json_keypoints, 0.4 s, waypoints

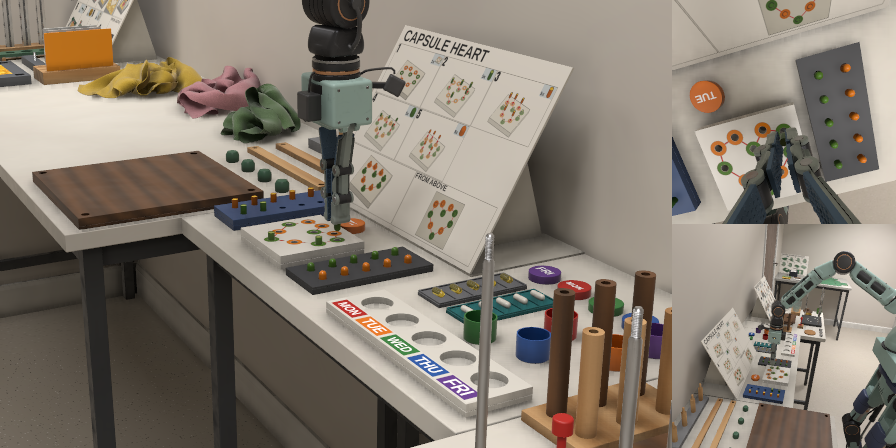R 588 -105 69, 0 -1 -100, -8 -100 1, 7. Base. Camera -197 -1340 535, 51 80 -32, 84 -54 0
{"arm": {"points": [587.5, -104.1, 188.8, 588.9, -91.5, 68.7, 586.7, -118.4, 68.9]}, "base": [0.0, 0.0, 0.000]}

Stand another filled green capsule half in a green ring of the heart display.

{"arm": {"points": [587.1, -104.2, 172.2, 588.5, -95.0, 52.2, 586.8, -115.0, 52.3]}, "base": [-0.1, 0.0, 0.000]}
